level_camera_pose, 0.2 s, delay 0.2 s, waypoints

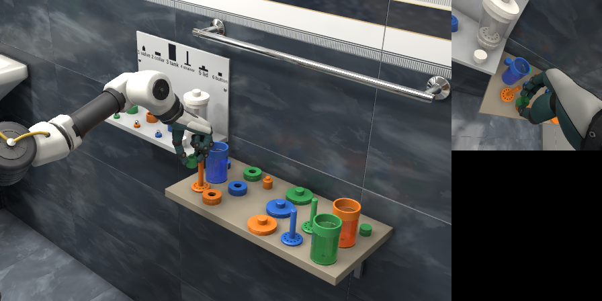R -68 656 1227, 1 100 -1, 84 0 54, 18, tips 15 30 124, 23 62 125, 6 62 125, -10 42 56, -22 42 51. Base. Camera 760, 1 46 89, 100 -2 0
R483664557501600499584500554018t500500500i500500500m500500500r500500500l500500500 B500500500

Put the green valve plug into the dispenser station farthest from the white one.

R463657587502600500556499583003t501510497i499495499m500496499l501499500
